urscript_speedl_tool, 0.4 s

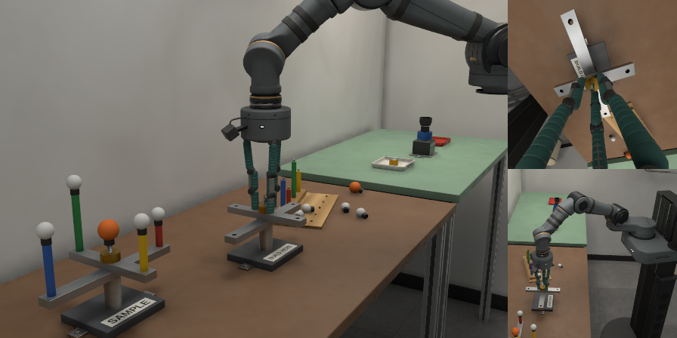R 24 337 1082, 1 100 0, -99 1 17, 30. Base. Camera 1253, 0 24 97, 100 0 0

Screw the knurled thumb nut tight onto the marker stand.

speedl(in_tool([-0.001, -0.002, 0.000, 0.00, 0.00, 0.06]), a=5)
rq_move(206)
set_base([0.000, 0.000, 0.000])
